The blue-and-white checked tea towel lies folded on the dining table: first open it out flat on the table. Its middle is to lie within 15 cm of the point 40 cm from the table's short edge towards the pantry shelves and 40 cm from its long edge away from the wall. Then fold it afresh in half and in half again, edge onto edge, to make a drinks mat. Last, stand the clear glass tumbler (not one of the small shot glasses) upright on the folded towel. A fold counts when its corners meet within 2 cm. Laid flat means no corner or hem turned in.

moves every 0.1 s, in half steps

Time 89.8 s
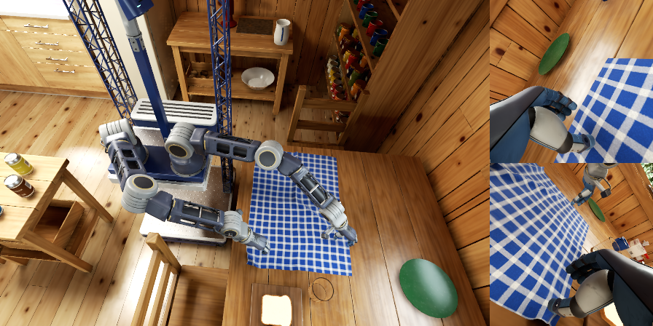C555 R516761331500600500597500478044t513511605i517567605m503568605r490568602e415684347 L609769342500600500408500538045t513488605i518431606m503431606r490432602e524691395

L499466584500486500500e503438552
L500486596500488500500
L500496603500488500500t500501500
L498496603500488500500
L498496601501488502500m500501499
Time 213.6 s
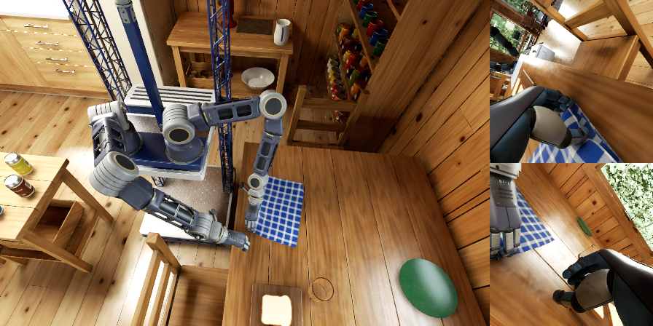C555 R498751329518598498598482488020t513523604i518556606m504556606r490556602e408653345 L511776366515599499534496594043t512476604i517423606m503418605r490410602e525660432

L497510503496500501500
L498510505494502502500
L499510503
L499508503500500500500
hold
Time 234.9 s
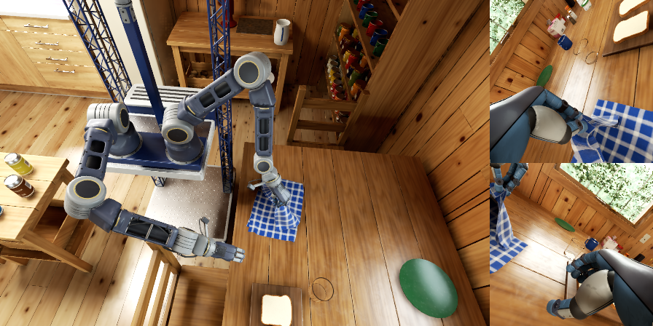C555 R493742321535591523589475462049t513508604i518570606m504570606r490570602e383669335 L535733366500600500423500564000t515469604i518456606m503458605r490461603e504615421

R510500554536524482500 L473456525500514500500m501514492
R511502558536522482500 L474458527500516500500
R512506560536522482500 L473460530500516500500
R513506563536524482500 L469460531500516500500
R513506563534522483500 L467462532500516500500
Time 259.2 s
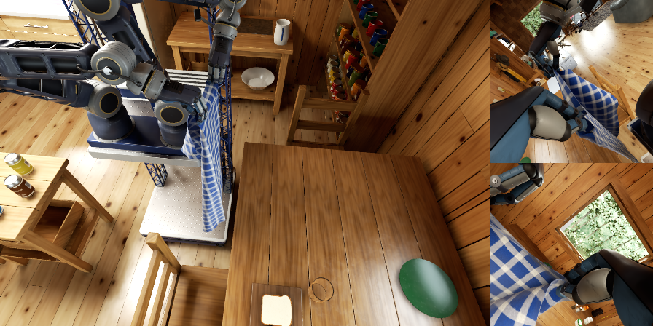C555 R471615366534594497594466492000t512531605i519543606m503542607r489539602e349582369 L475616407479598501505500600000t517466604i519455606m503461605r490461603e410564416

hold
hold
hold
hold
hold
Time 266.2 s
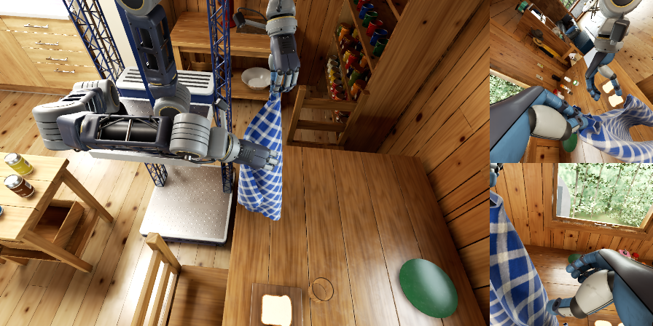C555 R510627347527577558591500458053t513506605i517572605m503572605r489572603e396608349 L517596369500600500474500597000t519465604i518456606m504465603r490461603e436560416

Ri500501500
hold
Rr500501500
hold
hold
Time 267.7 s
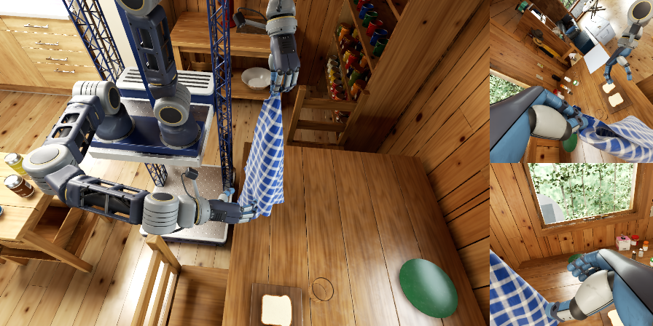C555 R498652326544551574586500448056t512505604i517573605m504573605r489574602e380636335 L517596370500600500474500597000t519465604i518456606m504465603r490461603e436561416

R482598487512506491500
R485598489512504493500
R485596489512504493500e487596499
R487590488512506491500e486590503
R488580490510506492500e489576506
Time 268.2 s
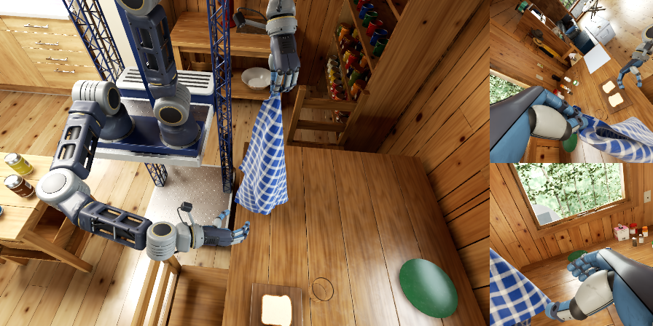C555 R494678322552538576583499444056t512505604i517573605m504573605r489574602e374660334 L517596369500600500474500597000t519465604i518456606m504465603r490461603e436561416

R489560493507502495500e495558508
R493536498506500498500
R497514499
hold
hold
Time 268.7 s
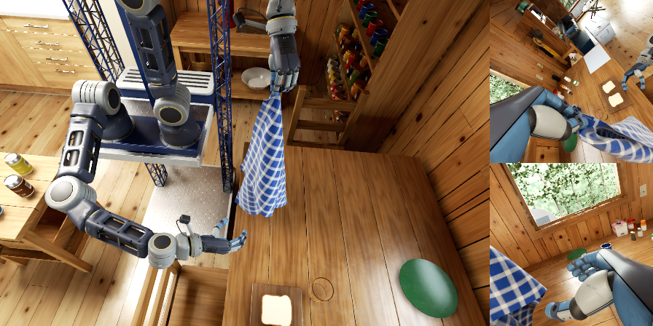C555 R493688320554534577582500443056t512505604i517573605m504573605r489574602e374669335 L517596369500600500474500597000t519465604i518456606m504465603r490461603e436560416

hold
hold
hold
hold
hold
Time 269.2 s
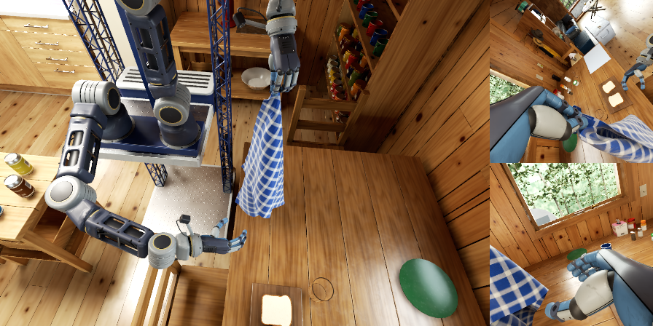C555 R493687320554534577582500443056t512505604i517573605m504573605r489574602e374668335 L517596369500600500474500597000t519465604i518456606m504465603r490461603e436560416

hold
hold
hold
hold
hold
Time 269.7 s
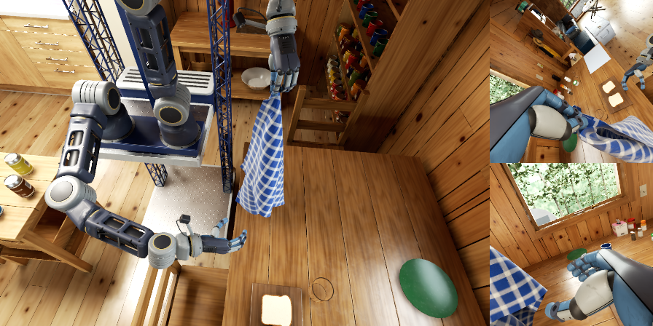C555 R493687320554534577582500443056t512505604i517573605m504573605r489574602e374668335 L517596369500600500474500597000t519465604i518456606m504465603r490461603e436560416

hold
hold
hold
hold
hold
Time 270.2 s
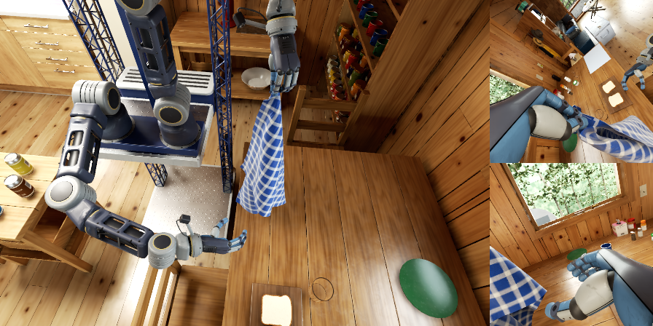C555 R493687320554534577582500443056t512505604i517573605m504573605r489574602e374668335 L517596369500600500474500597000t519465604i518456606m504465603r490461603e436560416

hold
hold
hold
hold
hold
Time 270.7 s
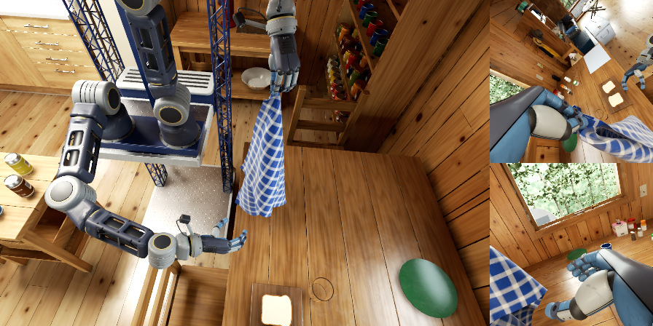C555 R493687320554534577582500443056t512505604i517573605m504573605r489574602e374668335 L517596369500600500474500597000t519465604i518456606m504465603r490461603e436560416

hold
hold
hold
hold
hold
hold
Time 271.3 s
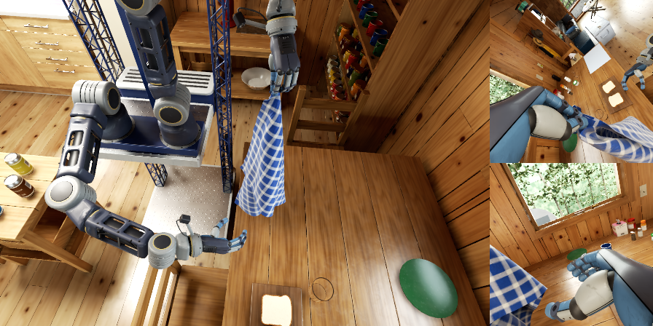C555 R493687320554534577582500443056t512505604i517573605m504573605r489574602e374668335 L517596369500600500474500597000t519465604i518456606m504465603r490461603e436560416

hold
hold
hold
hold
hold
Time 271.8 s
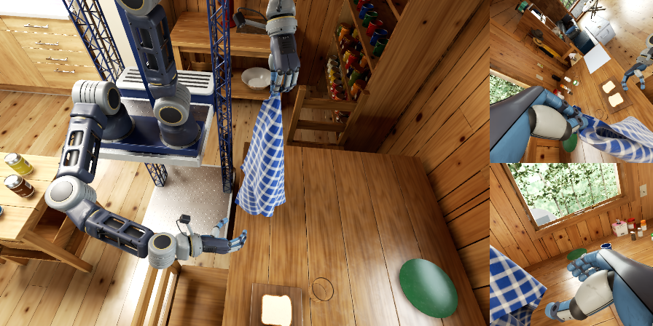C555 R493687320554534577582500443056t512505604i517573605m504573605r489574602e374668335 L517596369500600500474500597000t519465604i518456606m504465603r490461603e436560416

hold
hold
hold
hold
R493498515501510497500 L504492500499490498500
R487496528501520497500 L510486498497478497500
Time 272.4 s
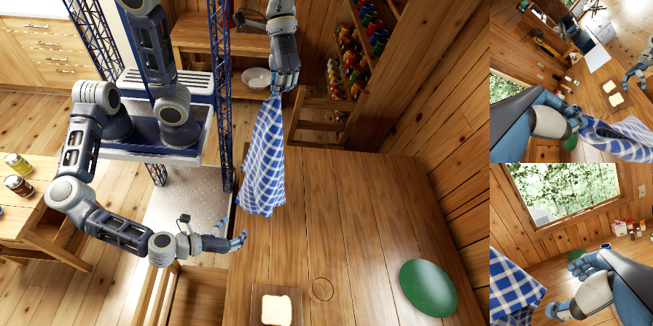C555 R493687321556533576581500441056t512505604i517573605m504573605r489574602e372668335 L518596369501600500472501596000t519465604i518456606m504465603r490461603e436560416

R481492539502528495500 L513480495493466494500
R478490549504534494500 L519476493491458493500
R476492556504536494500 L519474493491456493500
R478492555504538494500 L521474494491456493500
R477492553505538492500 L521474492490456491500m501507495
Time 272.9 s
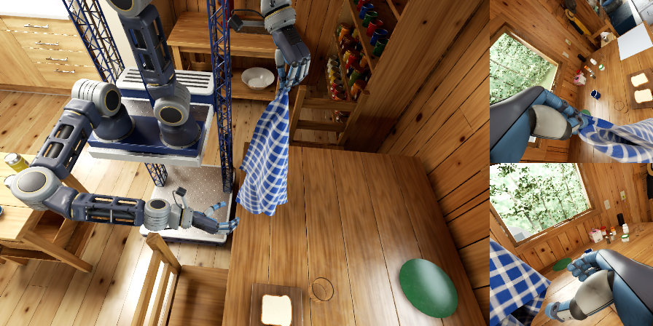C555 R488686333578528556559499419056t512505604i517573605m504573605r489574602e358654334 L523590367507600494439509579000t520465604i518456606m504467602r490461603e430561415

R477492553505538492500 L521474492490454491500
R477492553504538494500 L519476493491456493500e480504482
R479492551502536495500 L519476493491458493500
R485494540502528495500 L516482496493466494500
R489496528503518497500 L509486496496478495500
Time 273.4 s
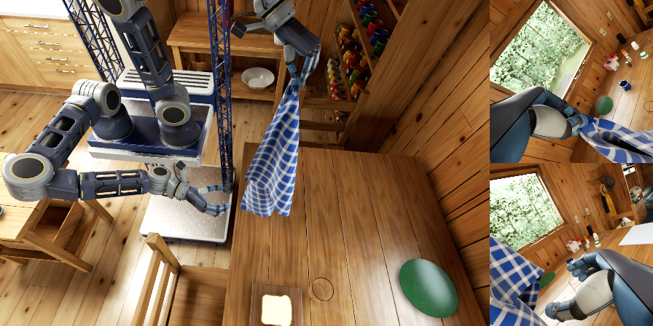C555 R483684345593521529530500405056t512505604i517573605m504573605r489574602e362642334 L529584364517598491415519549000t521464603i518456606m504469601r490461603e426561411

L504494500497488497500
R498498505500502500500 Lm500501499
L499498503500500500500t498465475
hold
hold
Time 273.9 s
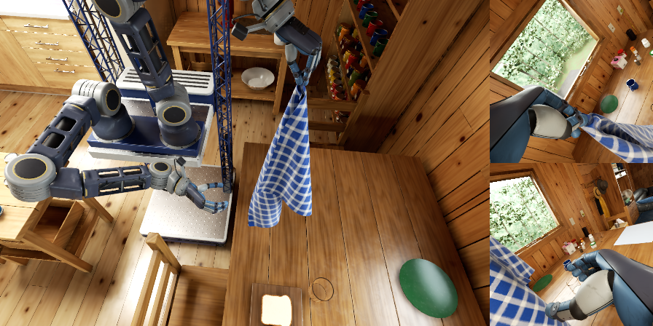C555 R482684347594521526526500403056t512505604i517573605m504573605r489574602e363642334 L529583363519598491413521544000t522463603i518455606m505473598r490461603e425562410

hold
hold
L500498504
hold
hold
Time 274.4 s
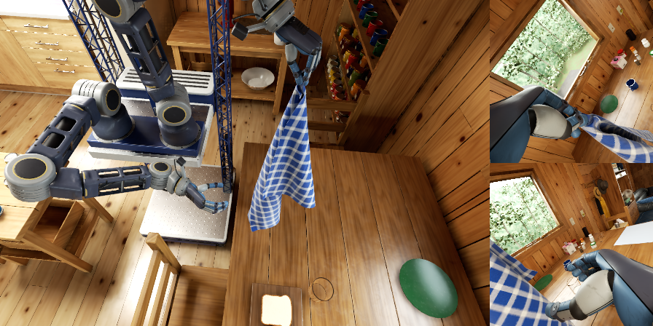C555 R482684347594521526526500404056t512505604i517573605m504573605r489574602e363642334 L529583363519598491413521544000t522463603i518455606m505473598r490461603e425562410

hold
hold
hold
R501498502
hold
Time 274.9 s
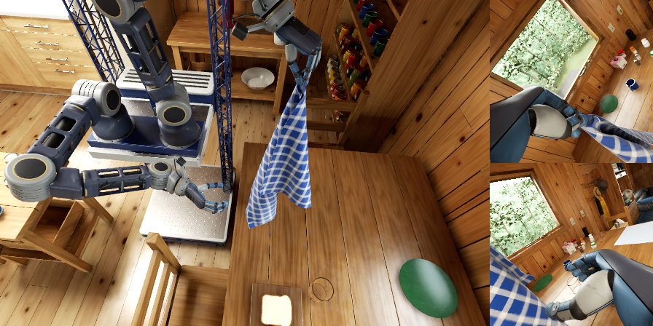C555 R482684347594521526526500404056t512505604i517573605m504573605r489574602e363642334 L529583363519598491413521544000t522463603i518455606m505473598r490461603e425562410

hold
hold
hold
hold
hold
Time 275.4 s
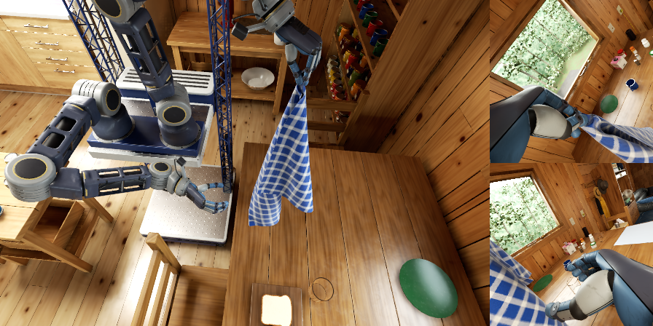C555 R482684347594521526526500404056t512505604i517573605m504573605r489574602e363642334 L529583363519598491413521544000t522463603i518455606m505473598r490461603e425562410

hold
hold
hold
hold
hold
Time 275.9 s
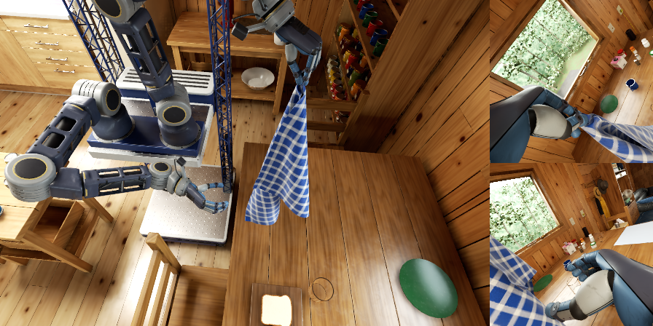C555 R482684347594521526526500404056t512505604i517573605m504573605r489574602e363642334 L529583363519598491413521544000t522463603i518455606m505473598r490461603e425562410

hold
hold
hold
hold
hold
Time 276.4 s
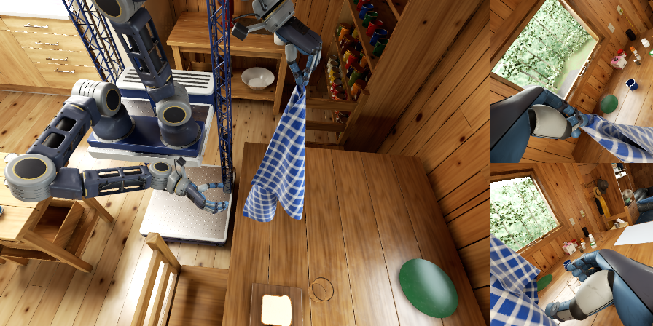C555 R482684347594521526526500404056t512505604i517573605m504573605r489574602e363642334 L529583363519598491413521544000t522463603i518455606m505473598r490461603e425562410

hold
hold
hold
hold
hold
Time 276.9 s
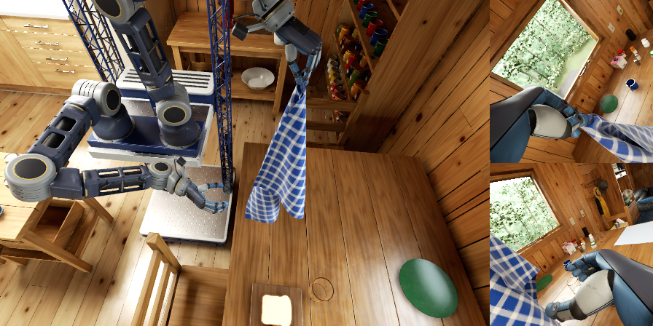C555 R482684347594521526526500404056t512505604i517573605m504573605r489574602e363642334 L529583363519598491413521544000t522463603i518455606m505473598r490461603e425562410

hold
hold
hold
hold
hold
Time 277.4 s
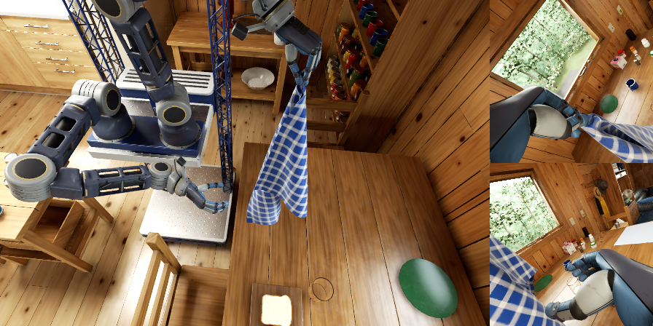C555 R482684347594521526526500404056t512505604i517573605m504573605r489574602e363642334 L529583363519598491413521544000t522463603i518455606m505473598r490461603e425562410

hold
hold
hold
hold
hold
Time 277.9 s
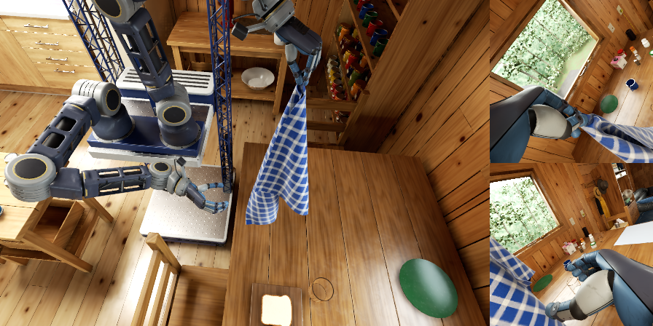C555 R482684347594521526526500404056t512505604i517573605m504573605r489574602e363642334 L529583363519598491413521544000t522463603i518455606m505473598r490461603e425562410

hold
hold
hold
hold
hold
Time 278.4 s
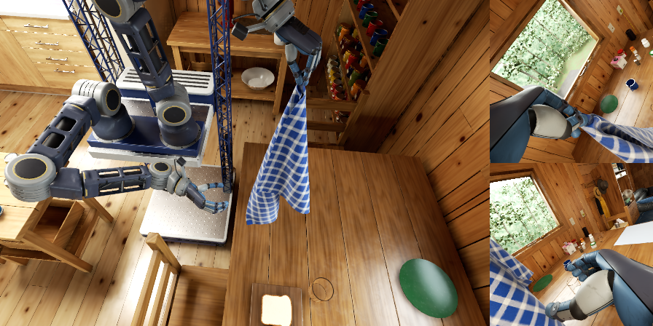C555 R482684347594521526526500404056t512505604i517573605m504573605r489574602e363642334 L529583363519598491413521544000t522463603i518455606m505473598r490461603e425562410

hold
hold
hold
hold
hold
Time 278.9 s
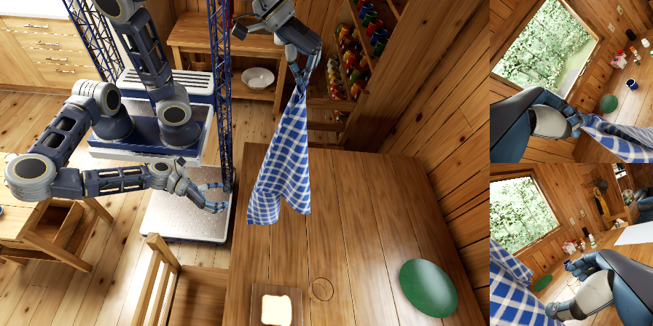C555 R482684347594521526526500404056t512505604i517573605m504573605r489574602e363642334 L529583363519598491413521544000t522463603i518455606m505473598r490461603e425562410

hold
hold
hold
hold
hold
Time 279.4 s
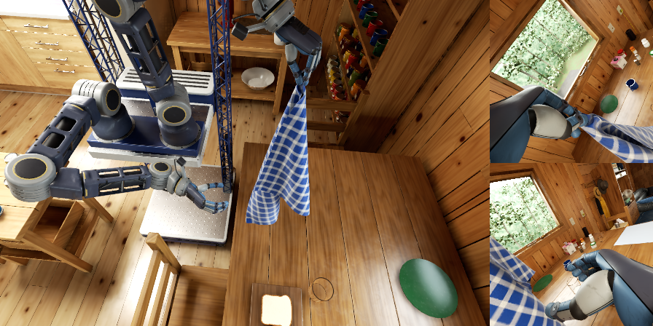C555 R482684347594521526526500404056t512505604i517573605m504573605r489574602e363642334 L529583363519598491413521544000t522463603i518455606m505473598r490461603e425562410

hold
hold
hold
hold
hold
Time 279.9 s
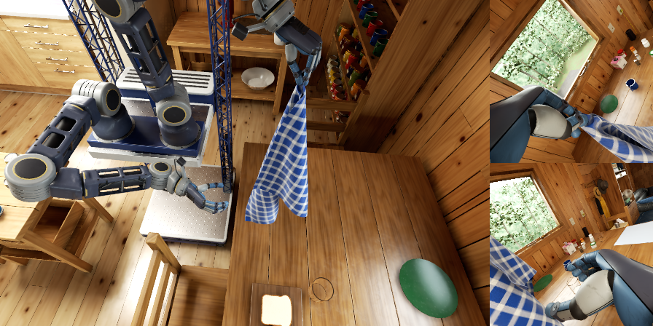C555 R482684347594521526526500404056t512505604i517573605m504573605r489574602e363642334 L529583363519598491413521544000t522463603i518455606m505473598r490461603e425562410

hold
hold
hold
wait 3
R515494511500510500500t500505500i500496500m500495500r500495500
R531490520499518503500
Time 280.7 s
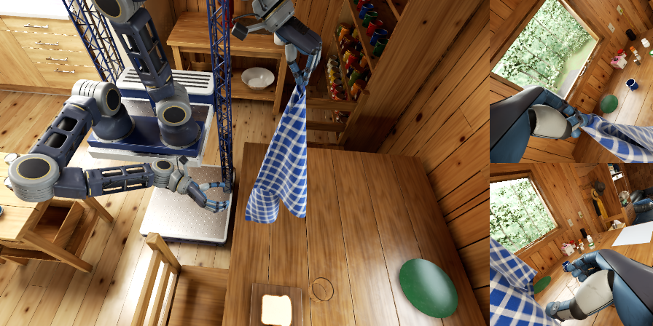C555 R485683348595521521522500402051t513507604i517571605m504571605r490572602e365642334 L529583363519598491413521544000t522463603i518455606m505473598r490461603e425562410

R540486528500524504500t500505500i500496500m500495500r500495500
R542486527499526503500t500505500i500495500m500496500r500495500
R538488526499522503500t500505500i500497500m500499500
R529490521499518503500t501518497i500490499m500495499r500498500
R518492513499512503500t500505500i500496500m500498500
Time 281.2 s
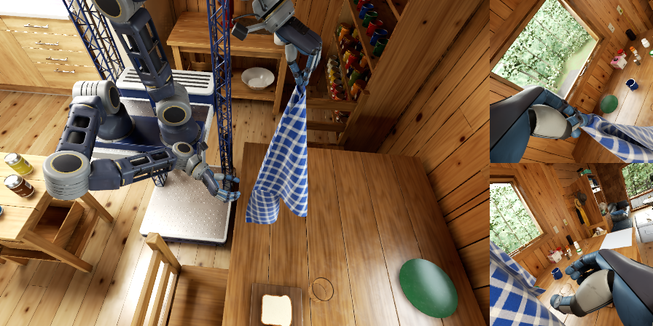C555 R494681353597524502503500400031t513520604i517563605m504565605r490566602e386641336 L529584363519598491413521544000t522463603i518455606m505473598r490461603e425562410

Rt500497500i500501500m500499500
L499498503
hold
hold
hold
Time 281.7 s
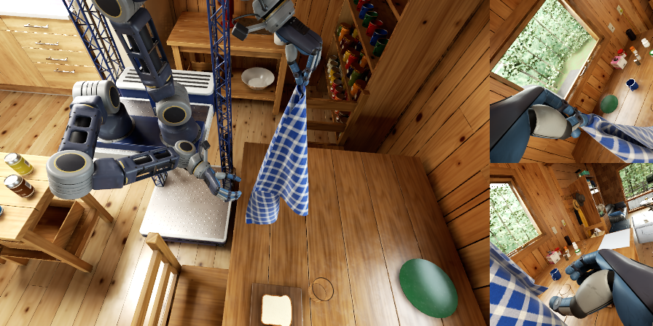C555 R495680353597524501501500400039t513514604i517566605m504565605r490566602e388640336 L529584363519598491413521544000t522463603i518455606m505473598r490461603e426562410

hold
hold
R520498503501502502500
R543498501500502506500
R554496501499504509500
R554496501499504509500
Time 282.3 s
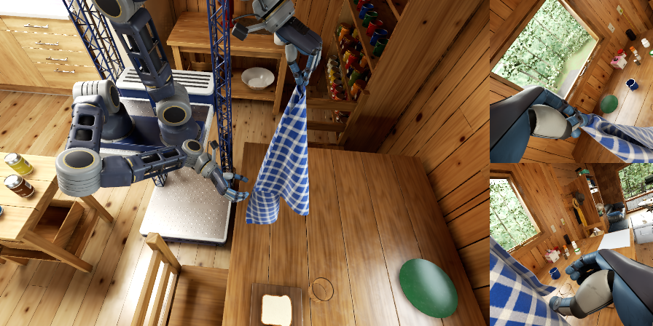C555 R502680352596528500500500400039t513513604i517566605m504565605r490566602e395639338 L529584363519598491413521544000t522463603i518455606m505473598r490461603e425562410

R548498503500504506500
R537498503e532506511
R530498501e522510507
R528498500
R518498502
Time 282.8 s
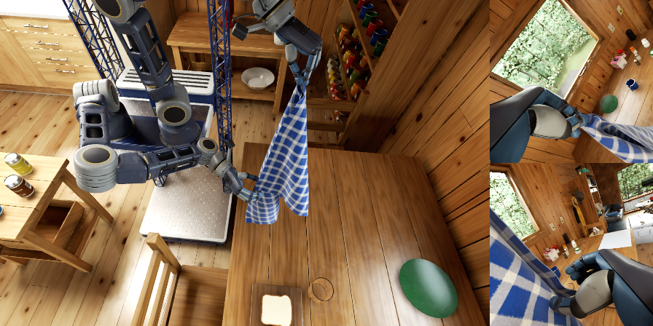C555 R513680352595530498498500400039t513513604i517566605m504565605r490566602e403640341 L529583363519598491413521544000t522463603i518455606m505473598r490461603e425561410

hold
hold
hold
hold
hold
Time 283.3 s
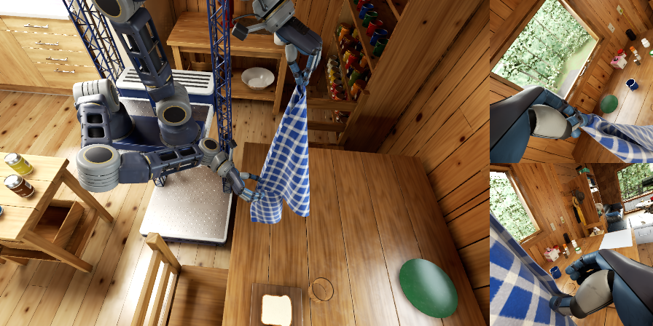C555 R514680352595531498498500400039t513513604i517566605m504565605r490566602e404640341 L529584363519598491413521544000t522463603i518455606m505473598r490461603e425561410

hold
hold
hold
hold
hold
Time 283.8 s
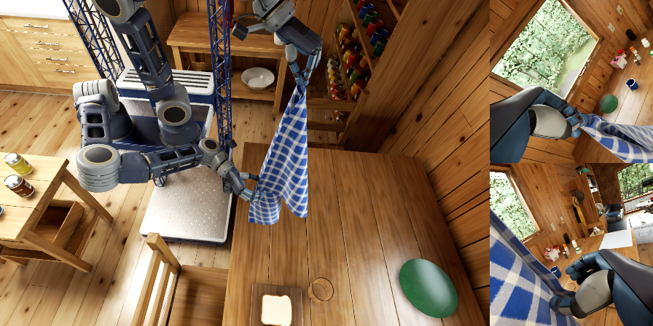C555 R514680352595530498498500400039t513513604i517566605m504565605r490566602e404640341 L529584363519598491413521544000t522463603i518455606m505473598r490461603e425561410

hold
hold
hold
hold
hold
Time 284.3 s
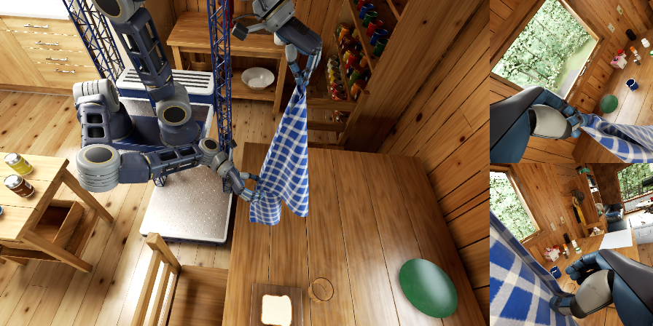C555 R514680352595530498498500400039t513513604i517566605m504565605r490566602e404640341 L529584363519598491413521544000t522463603i518455606m505473598r490461603e425561410

hold
hold
hold
hold
hold
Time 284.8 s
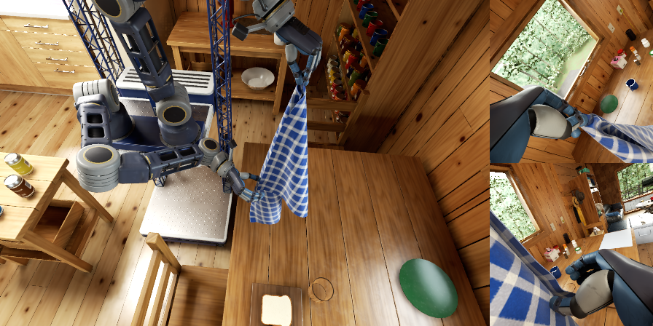C555 R514680352595530498498500400039t513513604i517566605m504565605r490566602e404640341 L529584363519598491413521544000t522463603i518455606m505473598r490461603e425561410

hold
hold
hold
hold
hold
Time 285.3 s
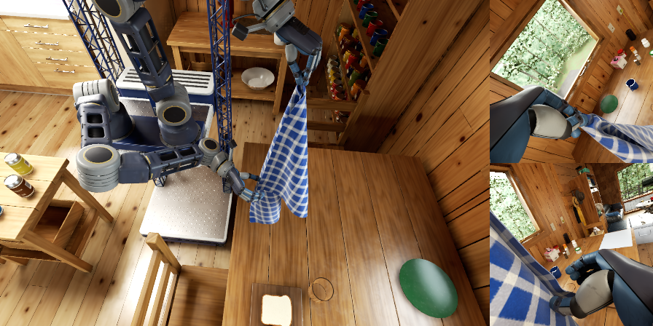C555 R514680352595530498498500400039t513513604i517566605m504565605r490566602e404640341 L529584363519598491413521544000t522463603i518455606m505473598r490461603e425561410

hold
hold
hold
hold
hold
R500498504t500504500i500495500m500496500r500495500
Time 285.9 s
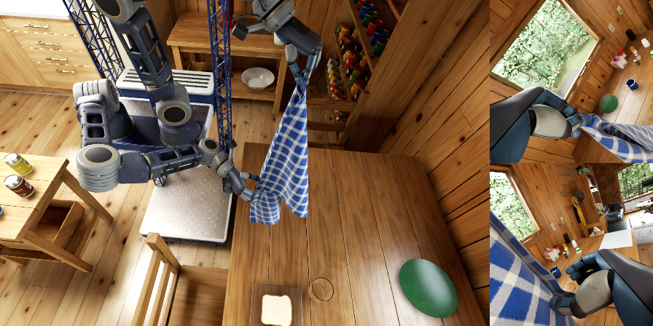C555 R514680352595530498498500400039t513513604i517566605m504565605r490566602e404640341 L529584363519598491413521544000t522463603i518455606m505473598r490461603e425561410

hold
R501498504t500504500i500495500m500496500r500495500
R501498504t500504500i500495500m500496500r500495500
R502498506i500495500m500496500r500495500
Rt500503500i500495500m500496500r500495500
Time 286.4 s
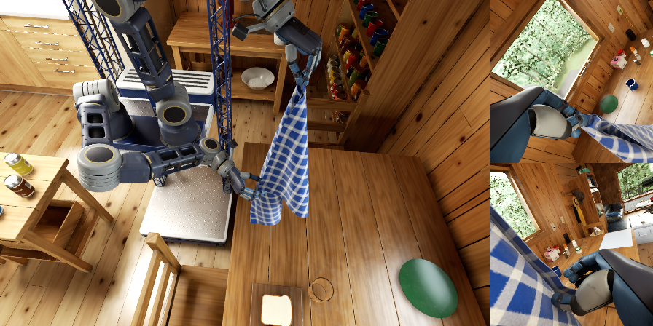C555 R514680353595531498498500400027t513519604i517558605m504559605r490558602e405640341 L529584363519598491413521544000t522463603i518455606m505473598r490461603e425561410

R501498504t500503500i500495500m500496500r500495500
R501498504t500503500i500495500m500496500r500495500
R500498504t500504500i500495500m500496500r500495500
Rt500504500i500495500m500496500r500495500
Rt500504500i500495500m500496500r500495500
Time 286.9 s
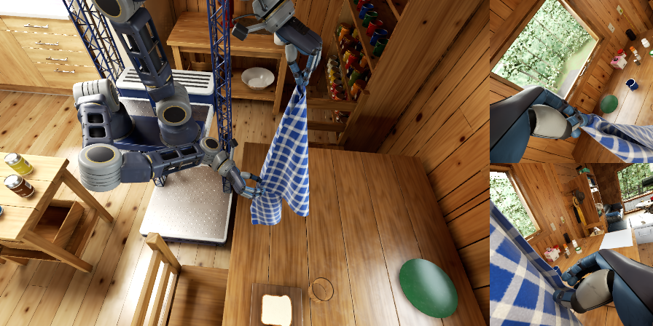C555 R514680353595531498498500400016t513523604i517550605m504553605r490551602e405640342 L529584363519598491413521544000t522463603i518455606m505473598r490461603e425561410

Rt500504500i500494500m500496500r500495500
Rt500504500i500494500m500496500r500495500
Rt500504500i500494499m500496500r500495500
Rt499504500i500494499m500496500r500495500
R498496501498498501500t499504500i500495498m500496500r500494500 L498498507500502500500
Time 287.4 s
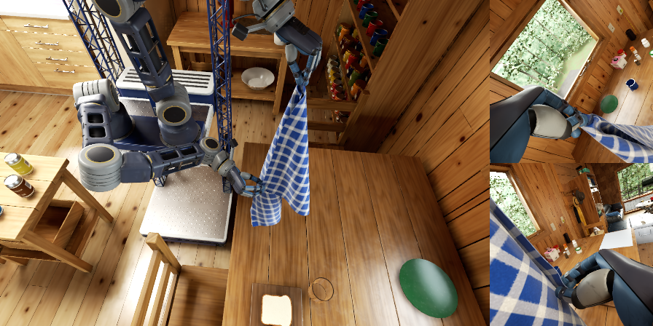C555 R514680353595530498498500400003t513529604i517542605m504547605r489543602e405640342 L529584363519598491413521544000t522463603i518455606m505473598r490461603e425561410

R493488492493492505500t500504500m500496500r500495500 L491498522500510500500
R485476478485486510500t500505500i500497499m500496500 L485500540501518502500
R478462464477478517500t500506500m500495500 L476502560503528503500i495531482
R474452454470470522500t500507499m500495500 L471506577504538505500
R469446452466466523500t500506499i500498499 L468506585504542505500
